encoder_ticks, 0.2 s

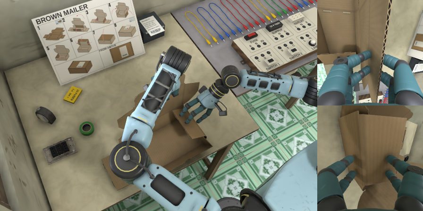R joints 46 32 -62 92 82 -61 -45, 474 5 90, 1 66 -75, 3 75 66, 63, tips 18 -39 131, 19 40 131, -19 41 131, -19 -39 131. L joints 85 28 -77 88 73 -93 -122, 553 94 243, 23 0 -97, 97 0 23, 0, tips 18 9 128, 19 -4 127, -19 -5 127, -19 8 128. Torso joints 757. Base. Camera 94 435 1098, 42 -30 -86, -53 -85 3
2575,2409,1339,3091,2981,1357,1534,63,18,-39,131,19,40,131,-19,41,131,-19,-39,131,3010,2363,1170,3055,2882,989,663,0,18,9,128,19,-4,127,-19,-5,127,-19,8,128,757,0,0,2048

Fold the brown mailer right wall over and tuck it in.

2628,2366,1292,3073,2909,1295,1617,62,18,-39,131,19,39,131,-19,40,131,-19,-39,131,3007,2361,1166,3052,2880,992,663,0,18,-6,120,19,19,111,-19,20,110,-19,-18,111,756,0,0,2048
